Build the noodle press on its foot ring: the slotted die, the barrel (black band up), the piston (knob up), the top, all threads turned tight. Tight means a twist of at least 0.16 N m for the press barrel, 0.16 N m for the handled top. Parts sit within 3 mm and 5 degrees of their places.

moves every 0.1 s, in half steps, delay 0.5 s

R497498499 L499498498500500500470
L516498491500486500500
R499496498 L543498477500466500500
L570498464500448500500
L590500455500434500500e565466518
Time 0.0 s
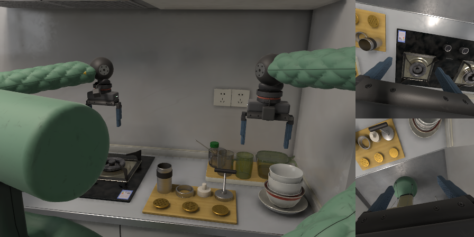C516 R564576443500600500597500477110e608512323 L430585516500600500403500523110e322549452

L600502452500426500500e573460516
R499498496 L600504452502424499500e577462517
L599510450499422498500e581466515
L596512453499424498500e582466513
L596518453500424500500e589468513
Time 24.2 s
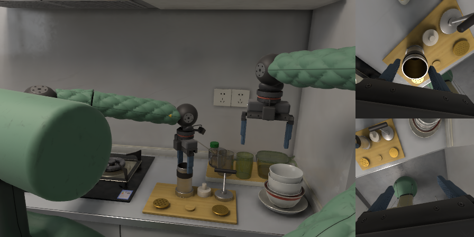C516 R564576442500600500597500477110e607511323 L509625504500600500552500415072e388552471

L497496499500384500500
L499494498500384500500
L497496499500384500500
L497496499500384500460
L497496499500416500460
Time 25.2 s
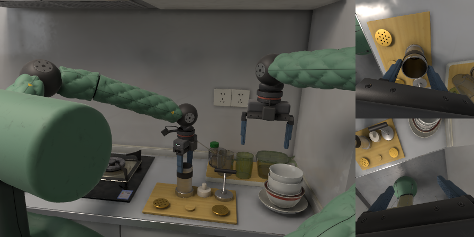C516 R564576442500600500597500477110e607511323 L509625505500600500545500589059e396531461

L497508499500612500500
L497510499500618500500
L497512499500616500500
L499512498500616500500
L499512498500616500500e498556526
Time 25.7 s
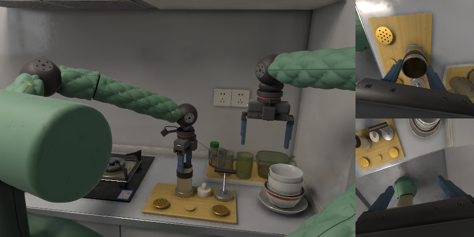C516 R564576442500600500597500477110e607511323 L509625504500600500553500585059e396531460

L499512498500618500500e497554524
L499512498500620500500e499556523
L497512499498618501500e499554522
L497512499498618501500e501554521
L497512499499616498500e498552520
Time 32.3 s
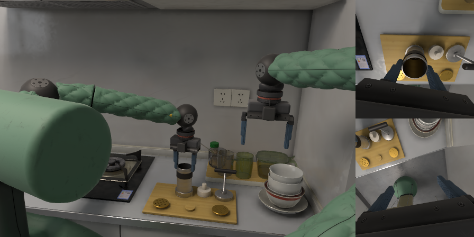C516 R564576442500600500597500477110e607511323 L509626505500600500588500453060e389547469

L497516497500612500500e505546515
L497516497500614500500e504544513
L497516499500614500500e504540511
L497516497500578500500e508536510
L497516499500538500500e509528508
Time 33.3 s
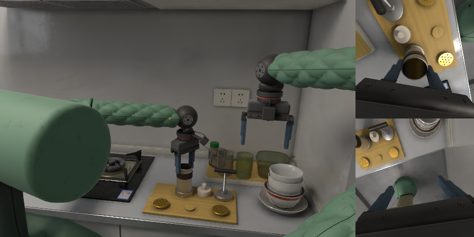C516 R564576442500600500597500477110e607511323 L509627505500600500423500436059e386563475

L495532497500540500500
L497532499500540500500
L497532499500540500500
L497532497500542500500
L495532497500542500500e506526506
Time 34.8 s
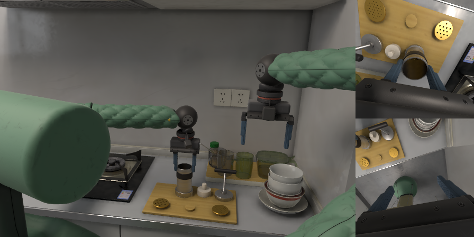C516 R564576442500600500597500477110e607511324 L509627505500600500402500519059e386569476

hold
L497498497500500500517
hold
hold
hold
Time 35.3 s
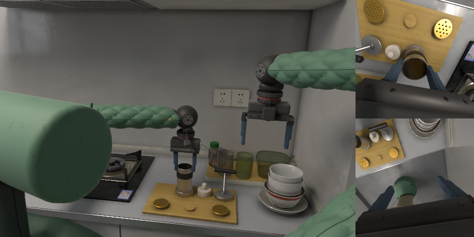C516 R564576443500600500597500477110e607512323 L509627505500600500402500519059e385569476

L497482499
L497456499500496500500
L506446498500478500500
L520458496500450500500
L532476494500428500500e546478493
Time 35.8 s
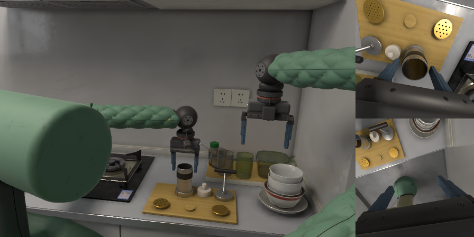C516 R564575442500600500597500477110e607512323 L509627505500600500402500519076e385569476

L539490496500422500500
L540500495500422500468
L540508495499422498500
L536514494501422497500
L532520496502422499500e547500495
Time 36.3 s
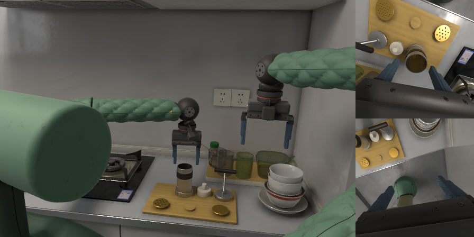C516 R564575442500600500597500477110e607512323 L511619504500600500400500501076e388564475

L528526495500422500500e547500495
L523530494500422500500
L518536496500422500500
L510538499500424500500
L506538498501438497500
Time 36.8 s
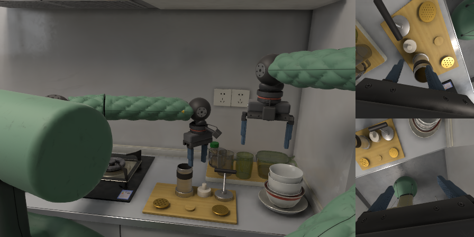C516 R564576443500600500597500477110e607511323 L522620504500600500425500434045e398560473

L501536497502460499500
L497526499500480500500
L497510499
L497500499
hold
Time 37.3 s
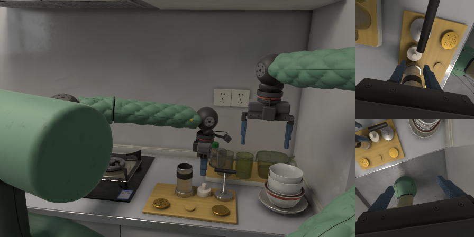C516 R564576442500600500597500477110e607511323 L528629503500600500486500401044e406559472

hold
L499518498
L500538500
R497498499 L500538500e518526504
L498520501
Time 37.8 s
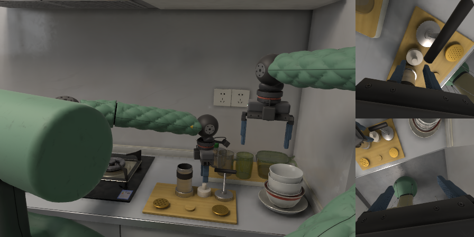C516 R564576442500600500597500477110e607511323 L529635503500600500505500400044e407561473

hold
L497498497
L499496498502500499460
L499498498502500499460
L497498499500500500460
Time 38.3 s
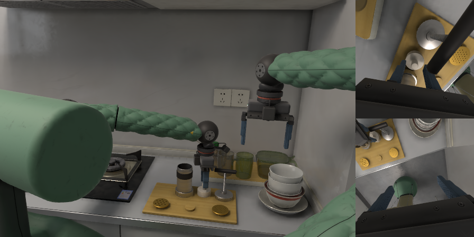C516 R564576443500600500597500477110e607511323 L529642503500600500505500400044e407564473

L497496499499500498475
L497496499
L497496499500500500500
L497492499
L497474499
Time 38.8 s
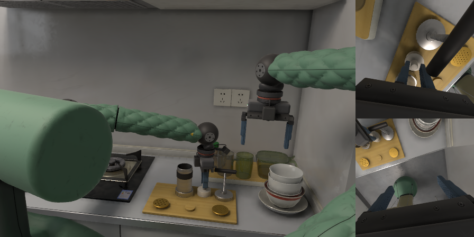C516 R564576442500600500597500477110e607511323 L529642503500600501505501400017e408564473

L497450499500502500500
L497426499500504500500
L497410497500508500500
L497402497500508500500
L496396499500508500500
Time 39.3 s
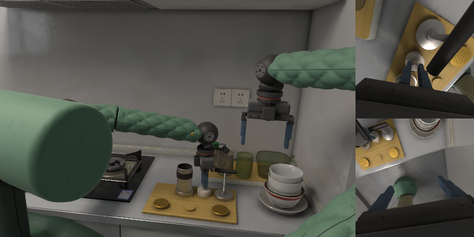C516 R564576442500600500597500477110e607511323 L529642503500600500505500400016e407564473

L487398500500508500500e506464485
L472408499500510500500
L441436501500510500500
L415468503500508500500
L416498507500506500500
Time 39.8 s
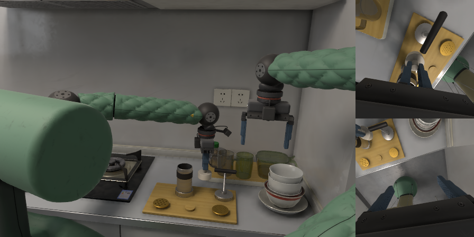C516 R564576442500600500597500477110e607511323 L529621503500600500500500400016e406556471

L434514505500506500500
L464526499
L485526499500502500500
L497516497e510512505
hold
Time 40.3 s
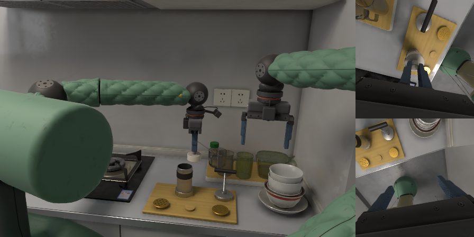C516 R564576442500600500597500477110e607511323 L516605504500600501492501400016e395547469

hold
hold
L496502501
L497506503
L498510501
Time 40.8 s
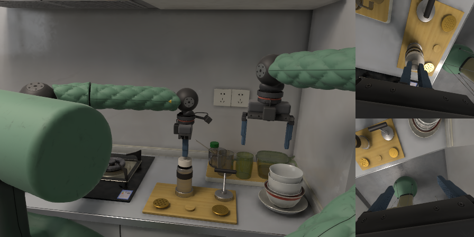C516 R565576442500600500597500477110e607512323 L509610504500600500489500401016e387550470

L497510499
L497508499
L497506499
L497504499
hold
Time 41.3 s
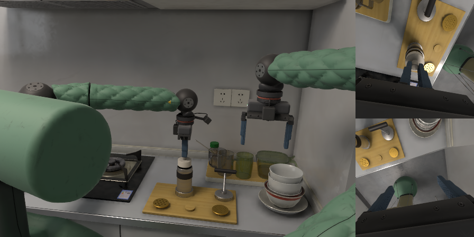C516 R564576442500600500597500477110e607512323 L509611505500600500489500401016e386550470

hold
hold
L497522499
L497548499
L497564499
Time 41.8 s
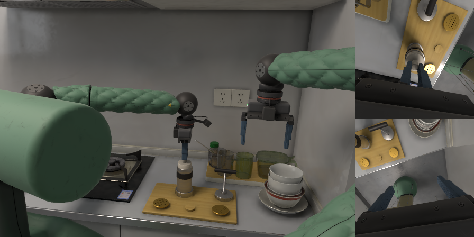C516 R564576442500600500597500477110e607512323 L509614505500600500489500401016e386551471

L497564499
L497564497e515536512
L497560497e514532510
L497550499
L497534499
L497524499
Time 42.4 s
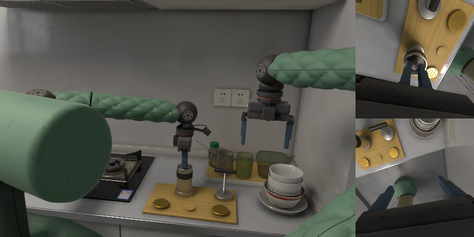C516 R564576442500600500597500477110e607512323 L509625505500600500489500401016e386556472

L497514499
L497506499
hold
hold
L497498499500500500510
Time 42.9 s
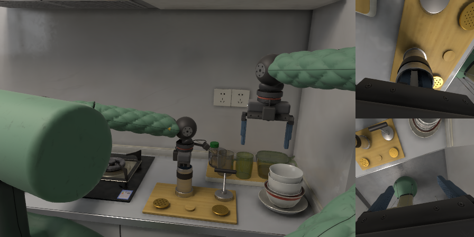C516 R564576442500600500597500477110e607512323 L509639505500600500489500401016e387562474

L497498499500500500504
L497480499
L497450499
L497418499
L497406497
L511406494500502500500e523466488
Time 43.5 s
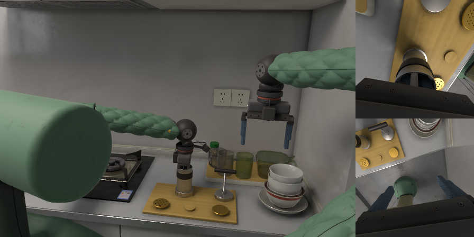C516 R564576442500600500597500477110e607512323 L509640505500600500489500401019e387563475

L535412492500504500500
L565428487500506500500
L589452483500506500500
L601474481500508500500
L605486480500508500500e618512486
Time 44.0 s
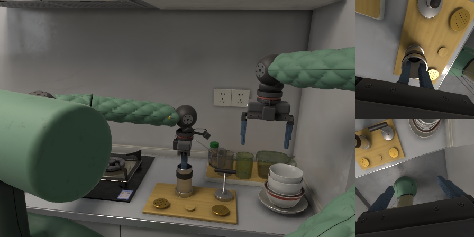C516 R564576442500600500597500477110e607512323 L509624505500600500489500401020e386557473

L601496481500508500519e617518484
L585508484502506499500e601524486
L563518487
L529526492
L509524497
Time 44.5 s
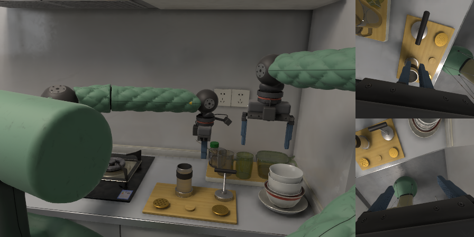C516 R564576442500600500597500477110e607512323 L531611501500600500483500401020e404552470

L499512498499502498500
hold
hold
hold
hold
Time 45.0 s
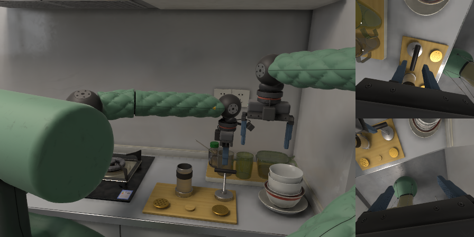C516 R564576442500600500597500477110e607511323 L548615498500600500480500402039e424555467

L497520499
L500542500
L500548500
L499534498
L497524497
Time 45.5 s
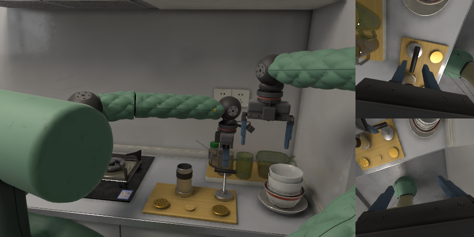C516 R564576442500600500597500477110e607511323 L548616498500600500479500402039e424556467

L497512497503500501460
L497502499
hold
hold
L497494499499498498500
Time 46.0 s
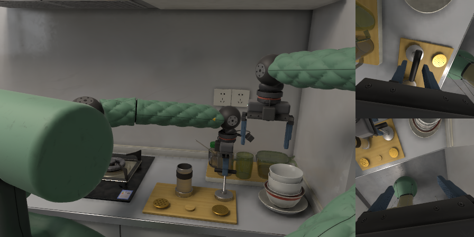C516 R564576443500600500597500477110e607511323 L548626498500600500479500402039e425560468

L497476499499486498500
L496454499500468500500
L493440498500446500500
L491438497500430500500e513464483
L487440500502422499500
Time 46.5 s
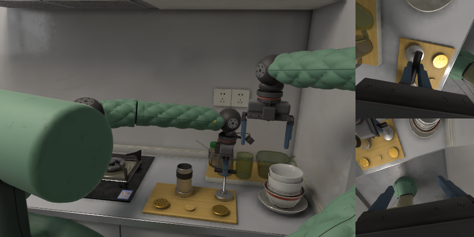C516 R564576442500600500597500477110e607511323 L548627498500600500479500402015e425561469

L485442501502420499500
L479444501500420500500
L475448502500422500500
L470450504500420500500
L467450502500420500500e492464484
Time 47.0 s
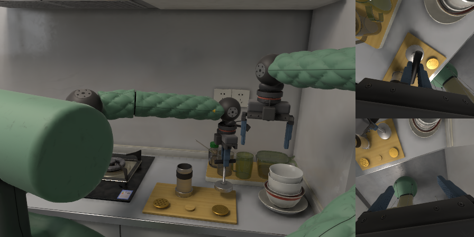C516 R564576442500600500597500477110e607511323 L547616498500600500522500402015e424554466

L463454504500420500500e488464483
L460458505500420500500e487466485
L454464507500420500500e481470487
L453466505500422500500e480470485
L451472506500422500500
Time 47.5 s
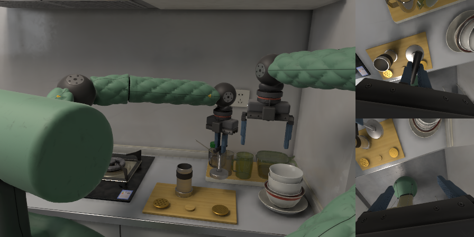C516 R564576442500600500597500477110e607511323 L542603499500600500582500442015e420542462

L449474506500420500500
L447478507500420500500
L447482507502422499500
L446488508500422500500
L446492508500422500500e484474482
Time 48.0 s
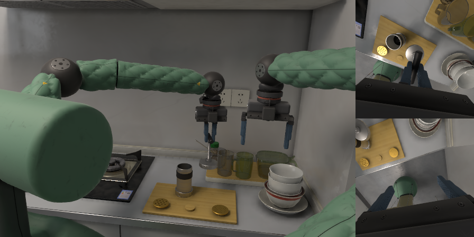C516 R564576442500600500597500477110e607511323 L531594501500600500599500512015e412529457

L447500507500424500500e487474481
L453504505500430500500
L467516502500450500500
L484522501500474500500
L496514499500490500500
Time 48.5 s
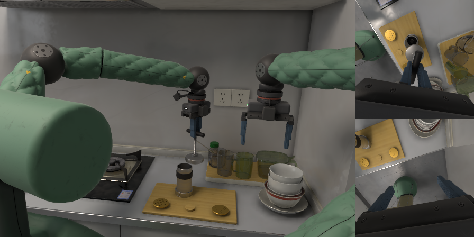C516 R564576442500600500597500477110e607511323 L517591503500600500565500576015e402519452

L497502499
hold
L497494497
hold
hold
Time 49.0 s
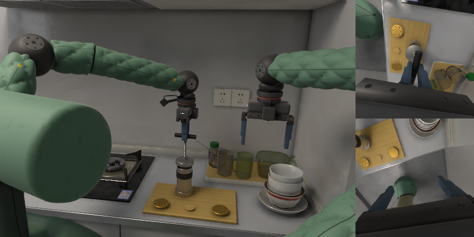C516 R564576442500600500597500477110e607511323 L509595505500600500525500597015e398513448

L497500499
L497506499
L497508499
L497508499
L497508499
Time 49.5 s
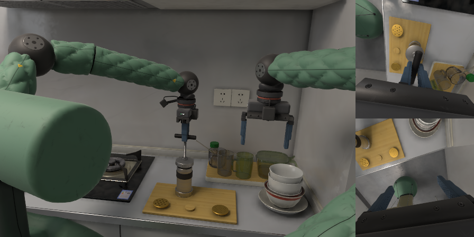C516 R564576442500600500597500477110e607511323 L509595505500600500525500597015e398513448

L497508497
L497504497
hold
hold
L497504499500548500500
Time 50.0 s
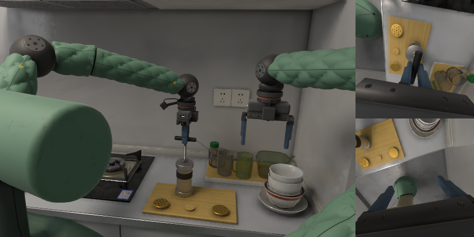C516 R564576442500600500597500477110e607511323 L509598505500600500525500597015e398514448

L497506499500598500500
L497508499500620500500
L497510497500624500500e489562544
L499510496500624500500e492560540
L499510496498624501500e494562540
L499510496498622501500e496562539
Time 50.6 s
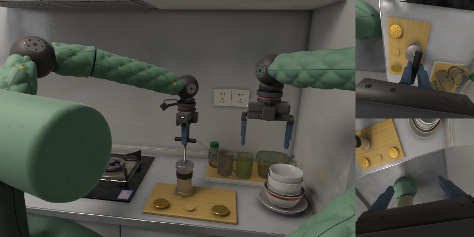C516 R564576442500600500597500477110e607511323 L509598505500600501537499593015e397516450

L497510497498620501500e497560537
L497510497498616501500e498558532
L497510497498618501500e500558532
L499510496498616501500e503556528
L497510497498618501500e503556527
